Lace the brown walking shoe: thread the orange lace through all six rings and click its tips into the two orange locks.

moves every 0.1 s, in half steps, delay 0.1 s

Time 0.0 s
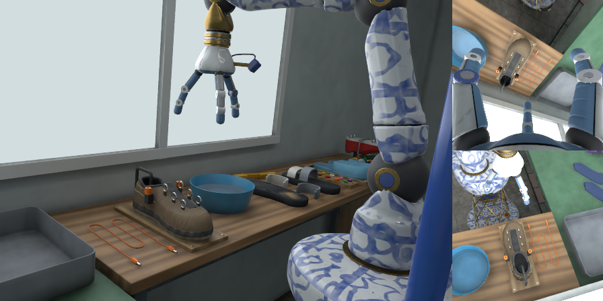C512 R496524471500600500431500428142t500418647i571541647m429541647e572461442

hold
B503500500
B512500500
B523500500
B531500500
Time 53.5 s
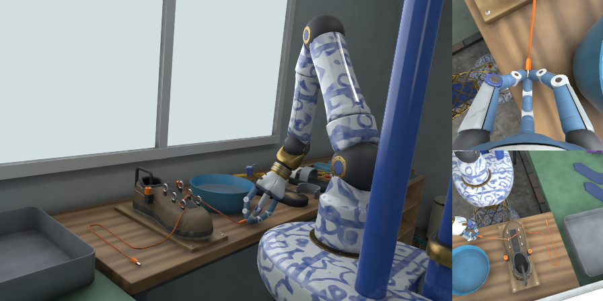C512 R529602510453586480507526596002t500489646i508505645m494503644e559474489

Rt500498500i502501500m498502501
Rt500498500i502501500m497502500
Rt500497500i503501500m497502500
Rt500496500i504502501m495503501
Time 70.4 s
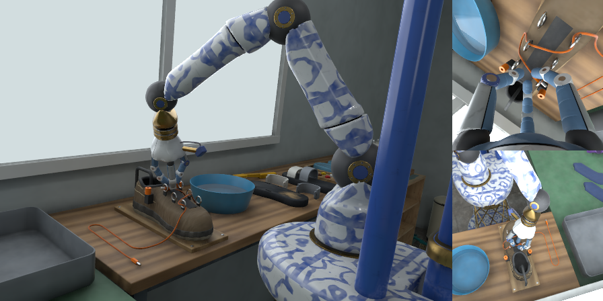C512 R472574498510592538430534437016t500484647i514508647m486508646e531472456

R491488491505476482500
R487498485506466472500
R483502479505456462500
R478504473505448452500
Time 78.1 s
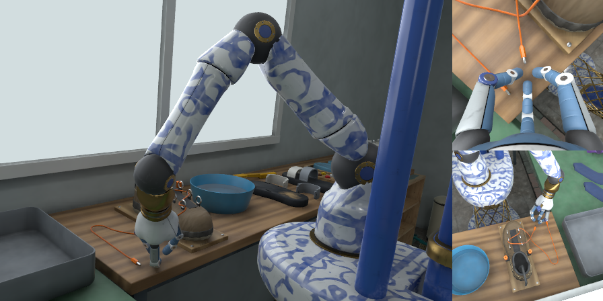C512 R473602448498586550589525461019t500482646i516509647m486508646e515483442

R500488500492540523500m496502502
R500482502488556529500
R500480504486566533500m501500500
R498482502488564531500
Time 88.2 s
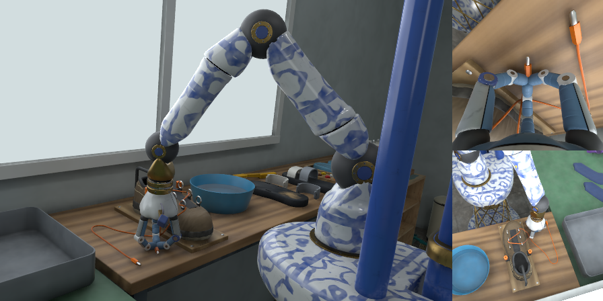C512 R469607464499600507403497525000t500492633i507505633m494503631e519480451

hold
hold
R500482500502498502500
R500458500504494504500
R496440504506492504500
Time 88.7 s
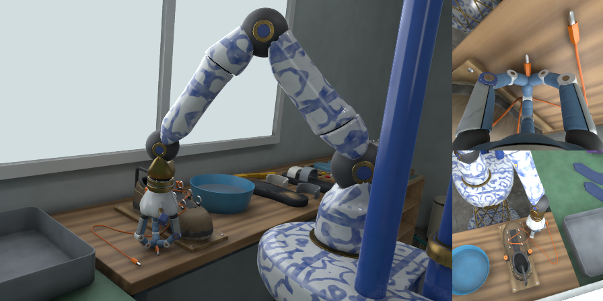C512 R469604464497600508403496524000t500492633i507505633m494503632e520480451

R489434511506492504500
R472432526508492503500
R459432541510490505500
R449432550510490505500
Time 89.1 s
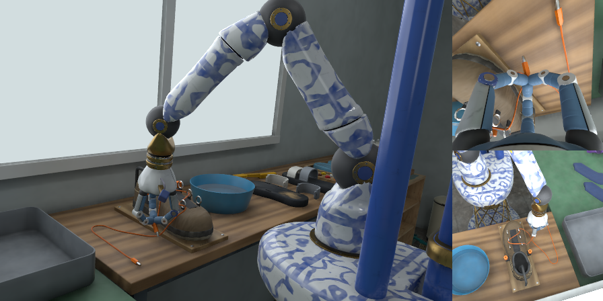C512 R465590468494599513402492518000t500492633i507505633m494503632e527474449

R446430554512490505500
R446432554512490505500
R447434552512488505500
R451438551512488505500
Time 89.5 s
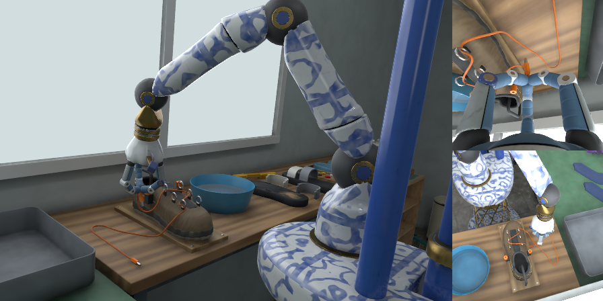C512 R454575479489597520401487509000t500492633i507505633m494503632e529473451

R461448551510490505500
R485466547508492503500
R509484543508494503500
R523496537508494503500
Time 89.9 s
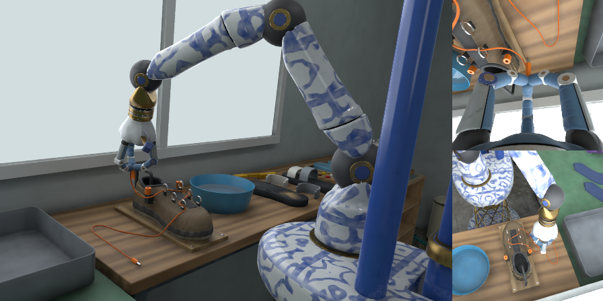C512 R448566490485595526401484501000t500492633i507505633m494503632e529473454

R524502528506496502500
R515502517504498502500
hold
hold
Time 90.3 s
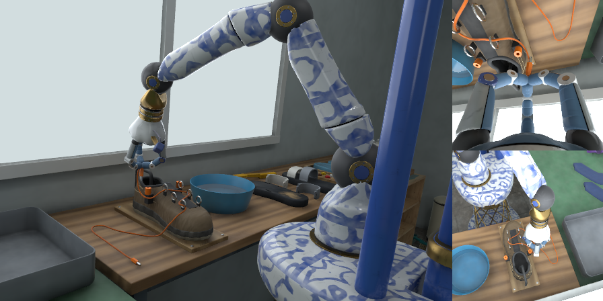C512 R452566495482594529402482498000t500492633i507505633m494503632e532471454

hold
hold
hold
hold
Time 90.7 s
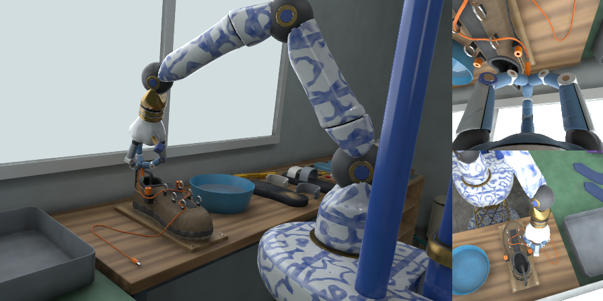C512 R452566495483594530402482498000t500492633i507505633m494503632e532471454

R505506508
R511512517
R513516521
R511514519
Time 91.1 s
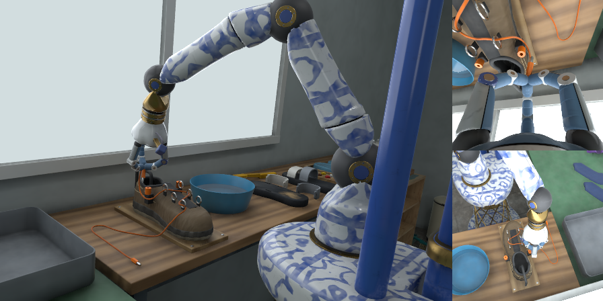C512 R453568497483594530402483498000t500492633i507505633m494503632e532471455

R507512514
R505510510
R502510504
R500508500
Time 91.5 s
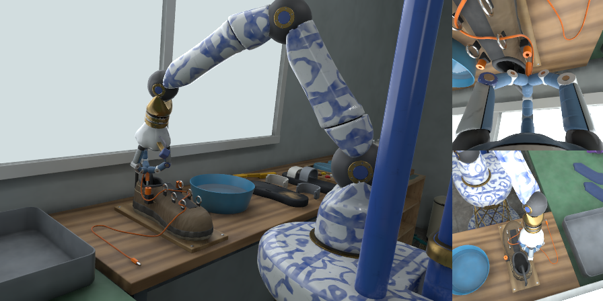C512 R455570500483594530402483498000t500492633i507505633m494503632e532472456

R500508500
R500506500
R500506500
R500506500
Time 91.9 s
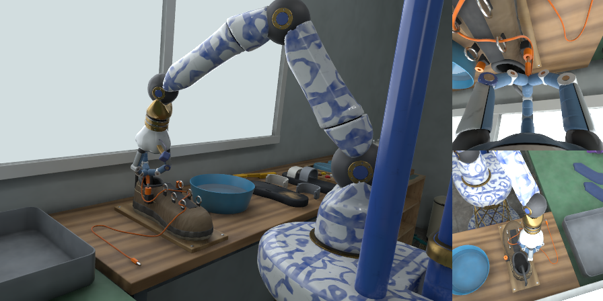C512 R455572500483594530402483498000t500492633i507505633m494503632e531472457

R500504500
hold
hold
R504502496
R505502492
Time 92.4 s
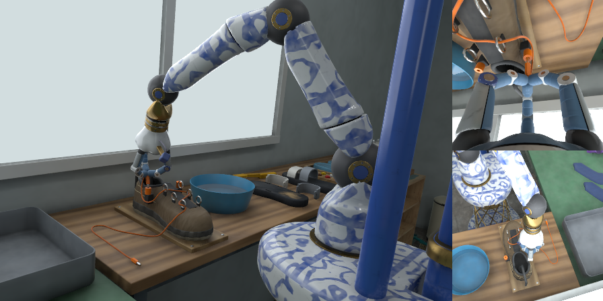C512 R455573500483594530402482498000t500493633i507505633m494503632e531472457

R507502489
R505504492
R504506494
R504510496
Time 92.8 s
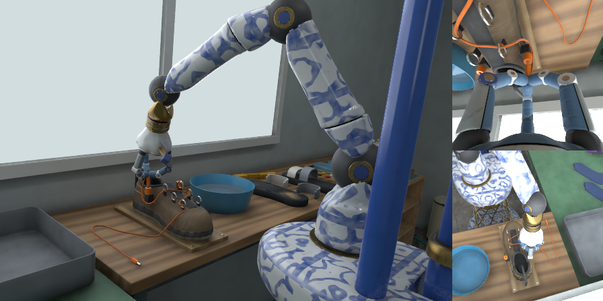C512 R456573498482594530402482498000t500493633i507505633m494503632e532472456

R502512498
R502512500
R500516500
R502516498
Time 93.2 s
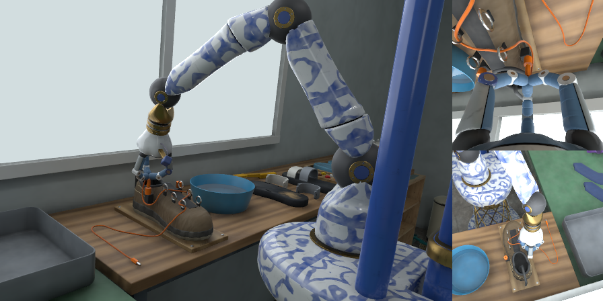C512 R456574498482594530402482498000t500493632i507505633m494503631e531472456

R500512498
hold
hold
R502502500
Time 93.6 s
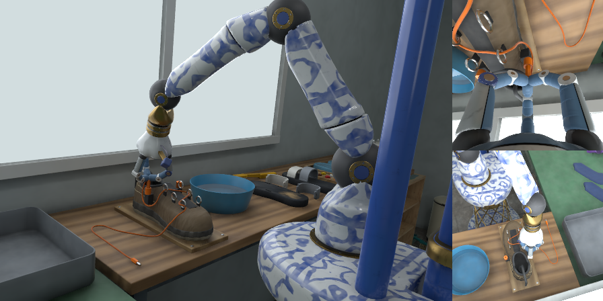C512 R456575498482594530402482498000t500493632i507505633m494504631e531472456

R502494500
R502488500
R500484500t500505497i492494495m504497497
R500488500t500503498i494495496m502499498
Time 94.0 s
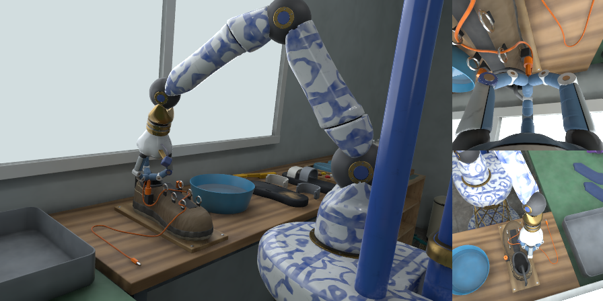C512 R456574498483594530402483498000t500493633i507505633m494503632e531472456

hold
Rt500505497i493495495m503499498
Rm504498497
R500498500t500506496i492495494m505498497
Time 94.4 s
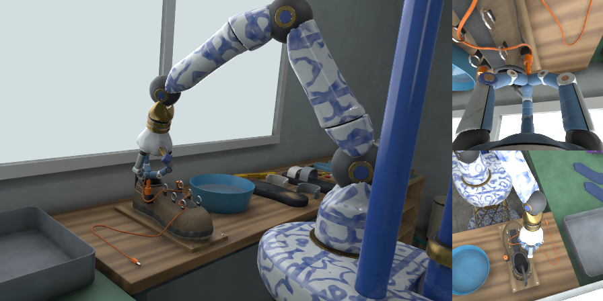C512 R456573498483594530402482498000t500492633i506504634m493503632e532471455

Ri491494493m506497496
Ri492495493m505497496
Rt500501497i498498496m501500498
Rt500493499i506503498m494504500
Rt500489500i510505499m490506501
Rt500490500
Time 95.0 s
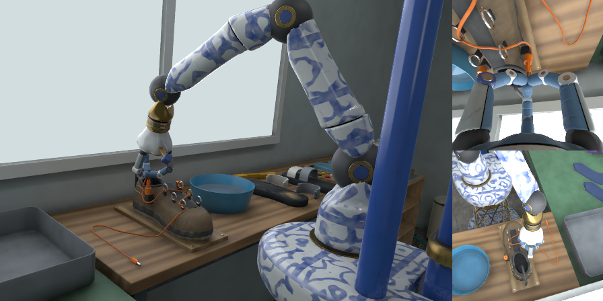C512 R456573498483594530402482498005t500489632i508505632m491505631e532471455

hold
hold
hold
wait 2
R500478500
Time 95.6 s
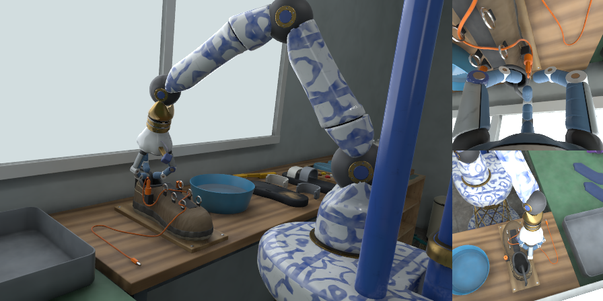C512 R456573498483594530402482498022t500481632i516509633m483509633e532471455

R500460496
R501462486
R502478476
R503492482
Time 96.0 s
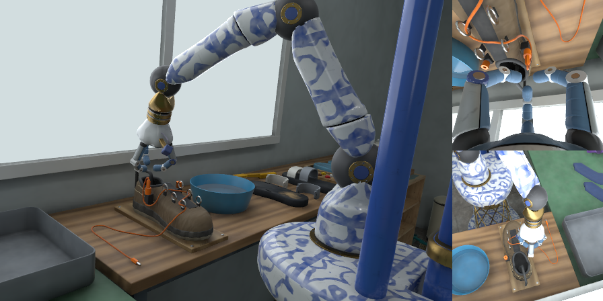C512 R456567496482594530402482498022t500481632i516509633m483509633e535469454

hold
R500498500
hold
Rt500500501
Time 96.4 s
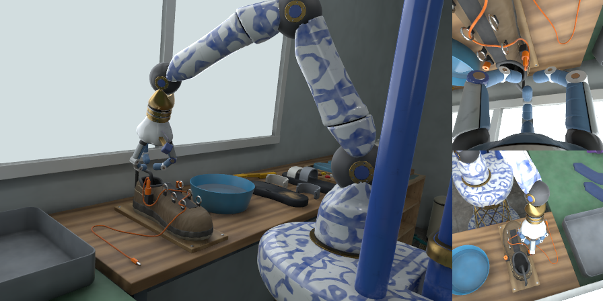C512 R457566494483594530402483498022t500481632i516509633m483509633e536469453

Rt500493506i507504506m494504506
Rt500477514i524514515m477514515
Rt500457515i539523515m461523515
Rt500450508i546526507m454526507
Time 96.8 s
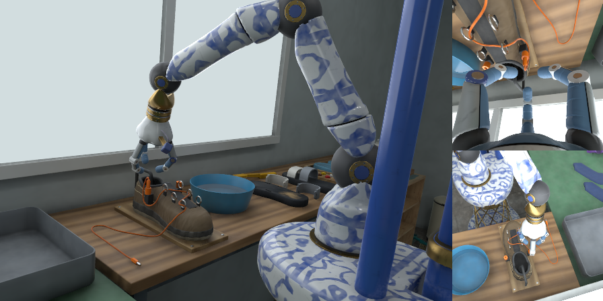C512 R457565494483594530402483498052t500467643i530517644m470517644e536469453

Rt500463501i531518500m469518500
Rt500478497i519511497m481511497
Rt500490498
hold
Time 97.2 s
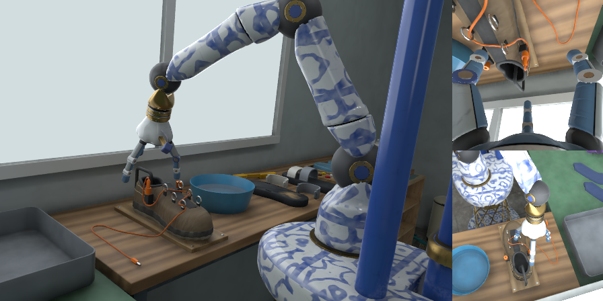C512 R457565494483594530402483498142t500421647i569540647m431540647e536469453

hold
R501500484499480492500t500506500i497499500m503499500
R504500464501458484500t500514500i492496500m508496500
R504500446505442480500i490494500m510494500
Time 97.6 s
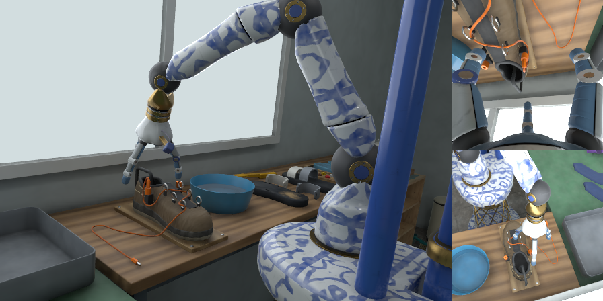C512 R457566492483595528402486488142t500421647i569540647m431540647e536469454

R506500435504430478500t500509500i491494500m510494500
R507502433502426478500t500506500i491494500m509494500
R508506435502424478500i490494500m510494500
R506510435502422478500t500504500i490495500m510494500
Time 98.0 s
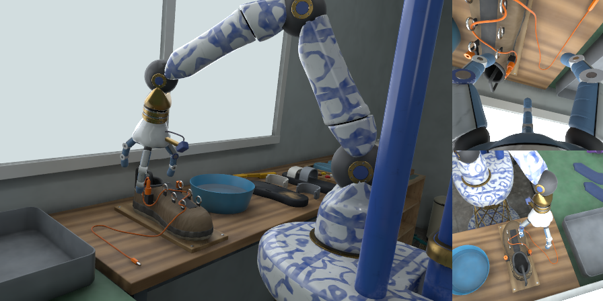C512 R458566478486596523419502441115t500434647i557533647m443533647e538468453

R506514435500422478500t500505500i490495500m510495500
R506518437499424480500t500507500i490495500m510494500
R506522439499424482500t500508500i490494500m510494500
R506526441499422484500t500508500i490494500m510494500
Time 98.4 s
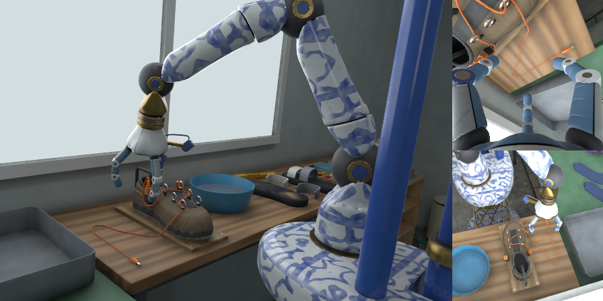C512 R459569464489598517466512407092t500441647i545526647m455526647e537468453

R506530441499422486500t500508500i490494500m510494500
R506532441497422486500t500508500i490494500m510494500
R506532441497420486500t500508500i489494500m511494500
R504532444497422488500t500511500i489493500m511494500
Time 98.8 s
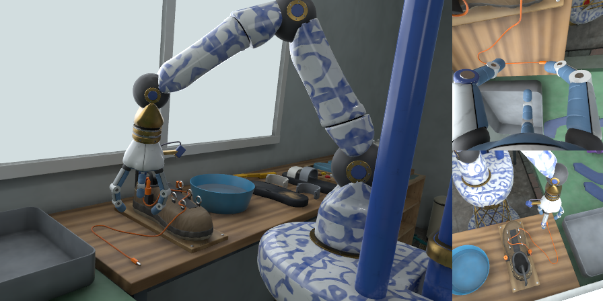C512 R460576451493599511525512404068t500451647i533519647m467519647e533470455

R506534447495426490500t500512500i489493500m511494500
R505534460496442494500t500512500i489493500m511493500e478514504
R502534474496462496500t500513500i494497500m505497500
R501538484498482498500t500513499i494497499m505497499
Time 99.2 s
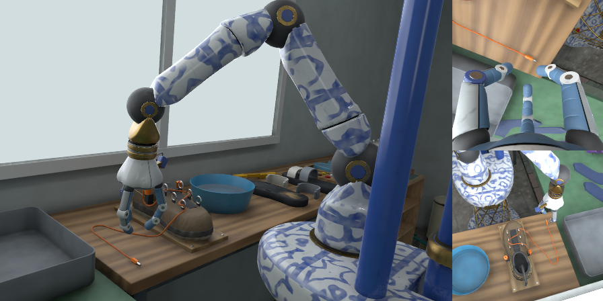C512 R461583441495600505567507426039t500465647i521512647m479512647e528474456

R502540494t500513499m504498499
R502538498t500503499i494497498m506497498
R502534500t500510495i483490491m518490491
R500522500t500503500i499500500m501500500
